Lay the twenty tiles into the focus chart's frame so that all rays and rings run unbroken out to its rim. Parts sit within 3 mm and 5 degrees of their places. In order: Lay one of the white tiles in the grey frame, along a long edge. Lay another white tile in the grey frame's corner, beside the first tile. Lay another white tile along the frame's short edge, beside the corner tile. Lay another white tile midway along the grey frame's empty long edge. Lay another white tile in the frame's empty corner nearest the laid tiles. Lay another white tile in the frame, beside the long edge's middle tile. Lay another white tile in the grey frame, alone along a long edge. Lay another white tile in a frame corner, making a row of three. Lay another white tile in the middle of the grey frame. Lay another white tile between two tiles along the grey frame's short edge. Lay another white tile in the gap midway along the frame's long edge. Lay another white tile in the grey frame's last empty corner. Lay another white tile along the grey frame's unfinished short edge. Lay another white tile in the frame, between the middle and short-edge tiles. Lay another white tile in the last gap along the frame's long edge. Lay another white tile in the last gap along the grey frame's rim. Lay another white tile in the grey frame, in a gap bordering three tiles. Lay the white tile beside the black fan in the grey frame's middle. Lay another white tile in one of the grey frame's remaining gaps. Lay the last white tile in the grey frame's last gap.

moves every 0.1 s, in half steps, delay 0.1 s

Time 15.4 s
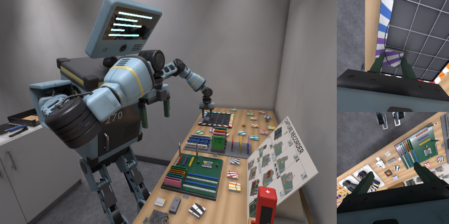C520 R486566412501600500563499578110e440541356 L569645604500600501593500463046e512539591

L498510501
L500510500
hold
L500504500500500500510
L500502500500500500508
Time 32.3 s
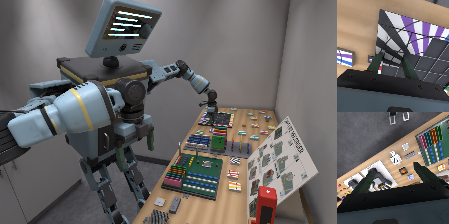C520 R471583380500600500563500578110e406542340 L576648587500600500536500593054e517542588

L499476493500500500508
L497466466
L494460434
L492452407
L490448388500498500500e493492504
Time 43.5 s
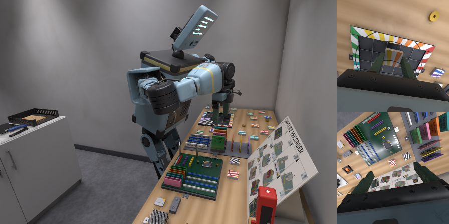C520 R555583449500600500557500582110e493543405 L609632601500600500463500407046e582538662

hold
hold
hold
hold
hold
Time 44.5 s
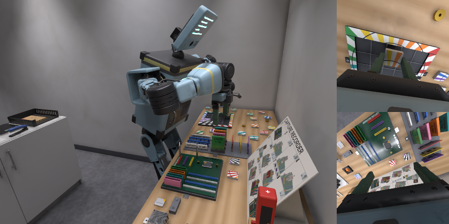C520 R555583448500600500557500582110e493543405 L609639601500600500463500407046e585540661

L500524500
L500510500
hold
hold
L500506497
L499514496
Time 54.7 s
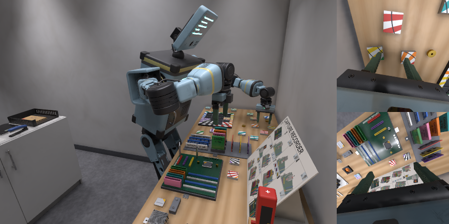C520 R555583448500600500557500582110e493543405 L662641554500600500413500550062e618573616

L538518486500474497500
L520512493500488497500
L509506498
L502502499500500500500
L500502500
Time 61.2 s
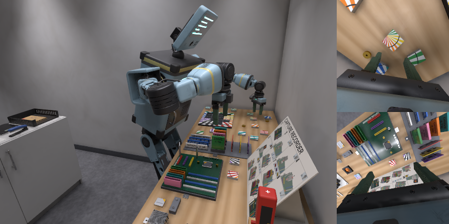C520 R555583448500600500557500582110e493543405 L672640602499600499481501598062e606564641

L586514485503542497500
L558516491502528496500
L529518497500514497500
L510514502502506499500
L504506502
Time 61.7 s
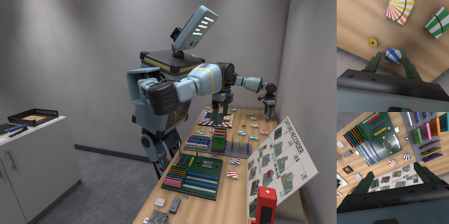C520 R555583448500600500557500582110e493543405 L688645599499600499509501600062e617571621

hold
hold
L500502503
L500510503
L500516503502500499500
L500518503
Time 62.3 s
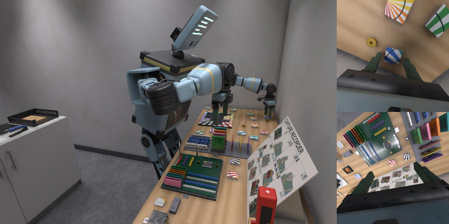C520 R555583448500600500557500582110e493543405 L689646599500600500509500600062e617572620

L500516503
L500512500
L500506497500500500475
hold
hold
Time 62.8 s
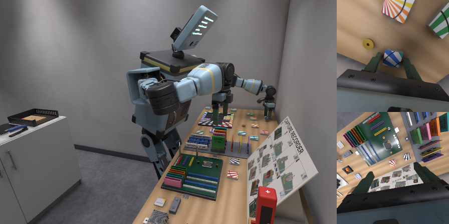C520 R555583448500600500557500582110e493543405 L689649599500600501509499600061e617573618

hold
L500498500
L500488500
L498476501500502500500
L487458506500512500500
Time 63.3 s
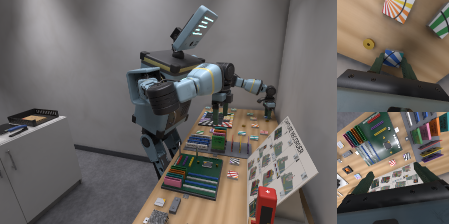C520 R555583448500600500557500582110e493543405 L689648599500600501509499600046e617573619

L469446513500526500500
L441456521498546501500
L418472527498566501500
L405478533500576500500
L401478534501582502500
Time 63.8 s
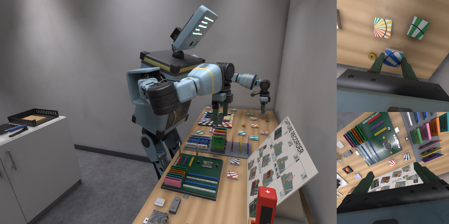C520 R555583448500600500557500582110e493543405 L674637604501600501549499587046e606562642

L398482534500584503500
L398484534500584503500
L396486535500584503500
L396490535500584503500e438434544
L396494535498584501500
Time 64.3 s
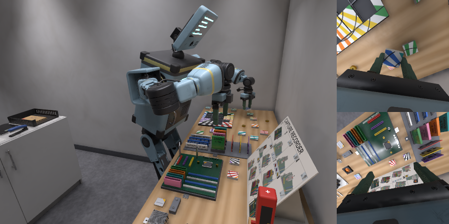C520 R555583448500600500557500582110e492542405 L646632614500600501597499526046e589543658

L401498534498582501500
L415504530501568502500
L439506520500552500500
L463508512500532500500
L481506508501516502500
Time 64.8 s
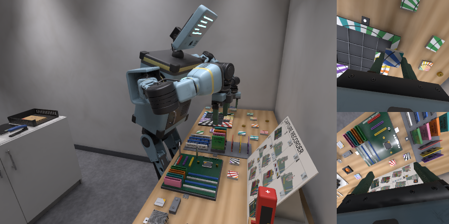C520 R555583448500600500557500582110e492542405 L625632621501600500594500466046e578532663

L491504502
L498502501500502500500
hold
hold
hold
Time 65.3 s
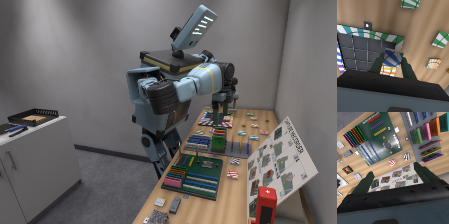C520 R555583448500600500557500582110e492542405 L622633622500600500591500459046e577531663

B495498508
B486495525
B477492542
B472490550
B473490547
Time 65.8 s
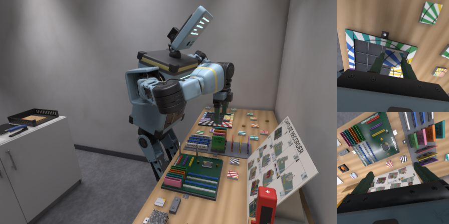C520 R556583456500600500549500587110e497542406 L607633634500600501594500467046e563531670

B480493534
B491497516
hold
hold
hold
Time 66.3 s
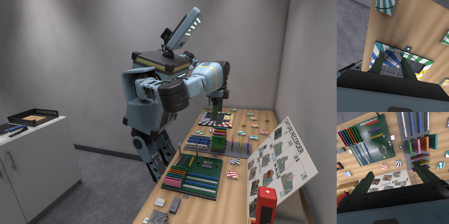C520 R556583463500600500542500591110e502542409 L592633645500600500597500475046e540531678

hold
hold
hold
hold
hold
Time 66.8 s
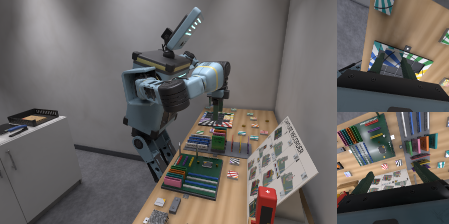C520 R556583463500600500542500591110e502542409 L592633645500600501597500475046e541531678

hold
L495500494
L490502485500502500500
L480508473500506500500
L471516459500508500500
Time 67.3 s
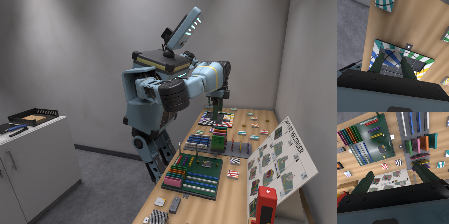C520 R556583463500600500542500591110e502542409 L590633643500600501597500474046e541531678

L461528447500510500500
L457536440500512500500
L463534447498510501500
L472530461498508501500
L482522479
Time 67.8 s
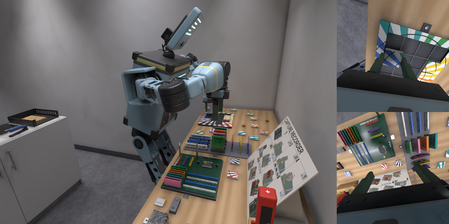C520 R556583463500600500542500591110e502542409 L580641629500600500594500465046e546536677

L492514491500502500500
hold
L500502500
hold
hold
L500508500
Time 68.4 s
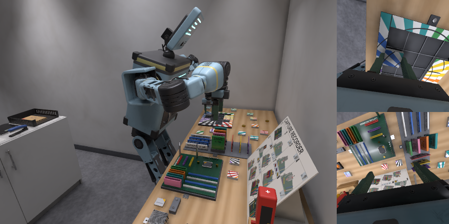C520 R556583463500600500542500591110e502542409 L579644627500600500593500464046e549538677

L500514500
L500516500
L500514500
L500510500
L500504500500500500510
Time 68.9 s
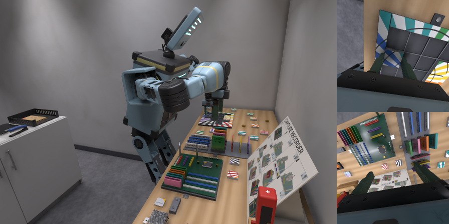C520 R556583463500600500542500591110e502542409 L579647627500600500593500464046e550540676

L500502500500500500508
hold
hold
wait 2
L500488497
L501478492500500500508
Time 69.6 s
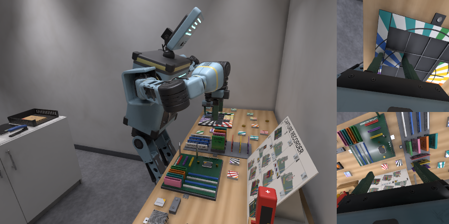C520 R556583463500600500542500591110e502542409 L579648627500600500593500464054e551541676

L504472468
L508470438502502499500
L508474404
L504482384500502500500
L494488375500504500500
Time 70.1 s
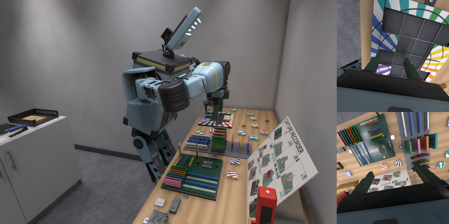C520 R556583463500600500542500591110e502542409 L580641613500600501593500463062e555546674

L482492374500504500500e581596435
L469496377500504500500e581592419
L458498381500504500500
L441504387
L431506393500504500500
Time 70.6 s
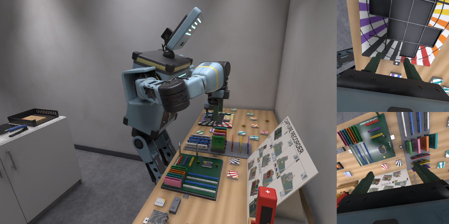C520 R556583463500600500542500591110e502542409 L574639579500600501591500460062e577572655

L419512401
L416514409497504500500
L424516428
L439518449500502500500
L461516470
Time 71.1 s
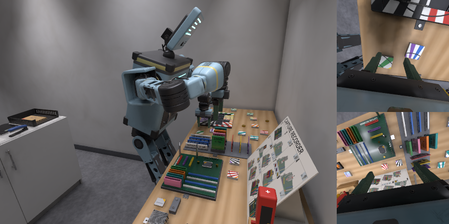C520 R556583463500600500542500591110e502542409 L551643552500600500590500457062e583598620

L480512486
L493506495
L497502500
hold
hold
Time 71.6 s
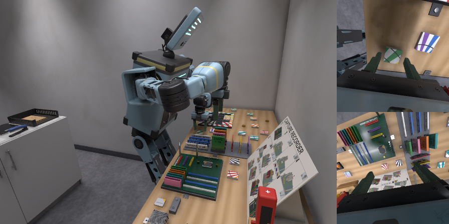C520 R556583463500600500542500591110e502542409 L547645549500600500590500457062e582601617

hold
L500508500
L500516500
L500518500500498500500
L500516500
L499510498
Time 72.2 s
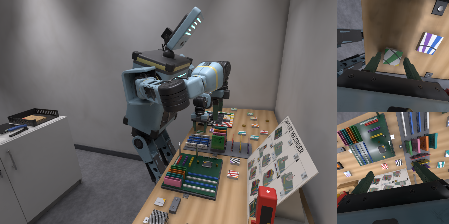C520 R556583463500600500542500591110e502542409 L547648549500600500590500457062e581601617

L499504498498500501475
L500502500
hold
hold
L500498500
L500490500
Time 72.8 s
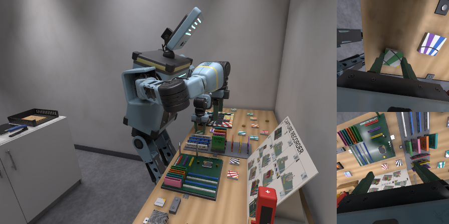C520 R556583463500600500542500591110e502542409 L547649549499600500590500457046e581601618

L504478502
L523464515
L546458532e524454540
L574468553500498500500e518434577
L593480570e502422605
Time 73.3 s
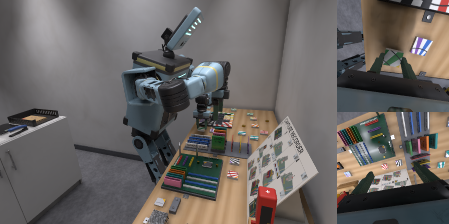C520 R556583463500600500542500591110e502542409 L552642553500600500590500457046e584596622

L602486581500498500500e486416614
L601490585
L598492588502496499500
L594496590
L591500593500498500500
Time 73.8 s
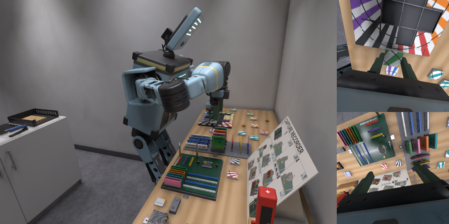C520 R556583463500600500542500591110e502542409 L582638577500600500592500460046e577571655

L588502596500498500500
L585504601500496500500
L582506604
L578510605
L571514603502498499500
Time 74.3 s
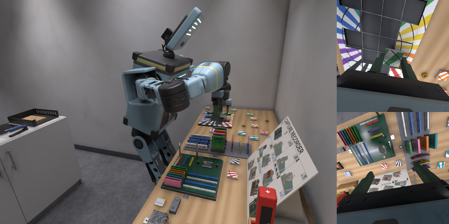C520 R556583463500600500542500591110e502542409 L604639602499600500593500462046e568559666

L558516587
L544516568500498500500
L526514543
L514510522
hold
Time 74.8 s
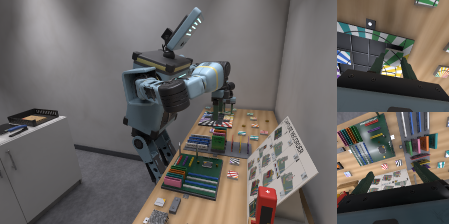C520 R556583463500600500542500591110e502542409 L618643624499600500593501464046e564556669

hold
L500500500
L500500500
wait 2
L500508500
L499516498
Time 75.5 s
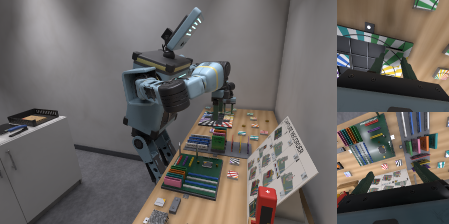C520 R556583463500600500542500591110e502542409 L618643625500600500593500464046e565556669

L499520498
L500518500
L500512500
L500506500499500498510
L500502500499500498508
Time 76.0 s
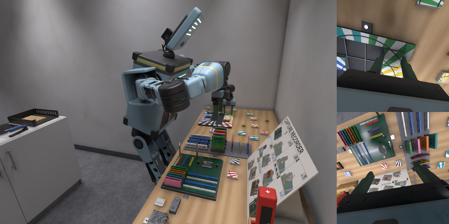C520 R556583463500600500542500591110e502542409 L618648625500600500593501463046e565558668

hold
hold
hold
hold
L502488499
L507476496500500500508
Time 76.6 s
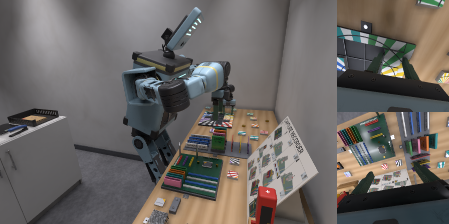C520 R556583463500600500542500591110e502542409 L618648624500600500593500463054e565558668

L531472481500498500500
L560474463500496500500e537526469
L589480444501494502500e562540443
L608488433501494502500e576548420
L615500429500494500500e579550405
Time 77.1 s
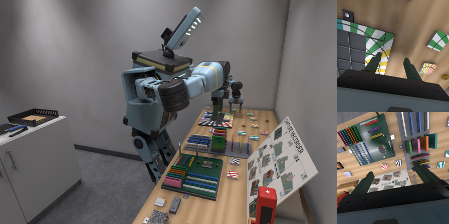C520 R556583463500600500542500591110e502542409 L637641613499600500594501467062e577565656

L614504430500494497500e574542393
L594510441502494499500e561528399
L572514455e546518412
L545518473e525512440
L524510488500498497500e510506468
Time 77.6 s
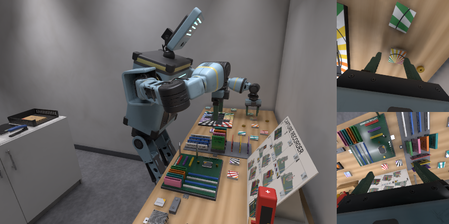C520 R556583463500600500542500591110e502542409 L660644599499600500596501471062e592573632

L509508498
hold
L500502500
hold
hold
L501508502
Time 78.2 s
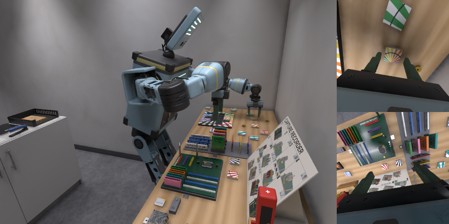C520 R556583463500600500542500591110e502542409 L661645598500600500596500471062e593573630

L501516502
L500518500
L500516500
L500510500
L500504500499500498475
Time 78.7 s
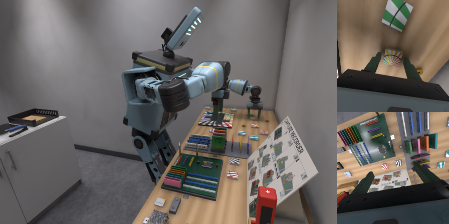C520 R556583463500600500542500591110e502542409 L661649599500600501596500472062e593575628

hold
hold
hold
hold
L500490500
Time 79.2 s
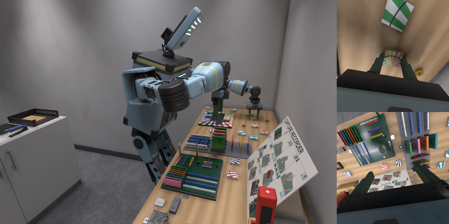C520 R556583463500600500542500591110e502542409 L661649599501600500596499472046e592575629

L496478501500502500500
L477464504500516500500
L453460506501536502500
L424468509501558502500
L400480511498574501500
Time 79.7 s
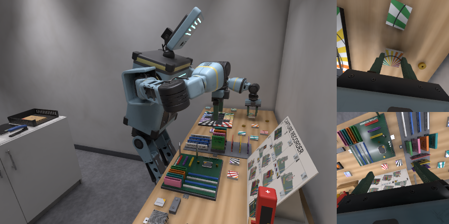C520 R556583463500600500542500591110e502542409 L656642599501600500591499459046e590572637

L388490513498582501500
L388494513501584502500
L388500513501584502500
L390504512500584503500
L390508512500582503500
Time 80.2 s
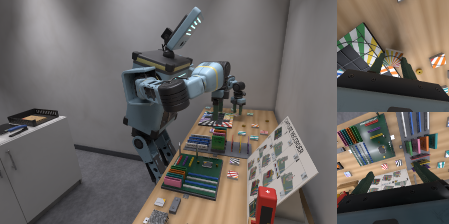C520 R556583463500600500542500591110e502542409 L627639602501600501537500407046e576565658

L393512512500580500500
L410516511500568500500
L431516508500552503500
L457514505500532503500
L479510502500516500500
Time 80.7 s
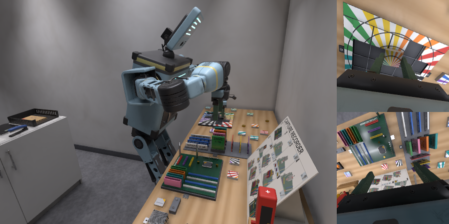C520 R556583463500600500542500591110e502542409 L600642605500600500471500404046e566558668

L491506502500506500500
hold
L502502499500500500500
hold
L500500500
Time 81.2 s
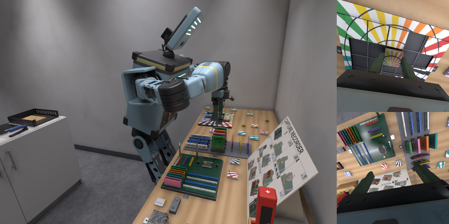C520 R556583463500600500542500591110e502542409 L597643605500600500463500407046e565557668

hold
L500500500
L500508500
L500516500
L500518500
L500516500
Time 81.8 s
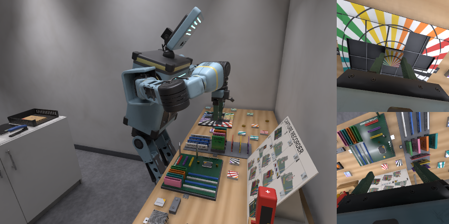C520 R556583463500600500542500591110e502542409 L597646605500600500463500407046e566558668

L500510500
L500506500500500500510
L500502500500500500508
hold
hold
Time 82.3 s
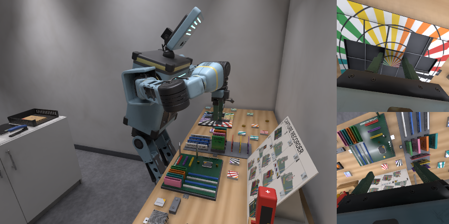C520 R556583463500600500542500591110e502542409 L598648605500600500464500407054e566559667

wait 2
L502490499
L505478493500496500508
L519472473500484500500
L538472449500470500500e537520469
L560476426501454502500e557534449
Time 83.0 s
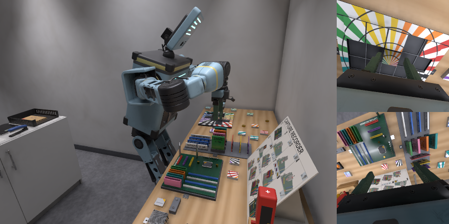C520 R556583463500600500542500591110e502542409 L599644603500600500469500405062e567560666

L575480408501444502500e569546426
L577488401500440500500e568548414
L578490400499438498500
L577496401500438500500
L578498400500440500500
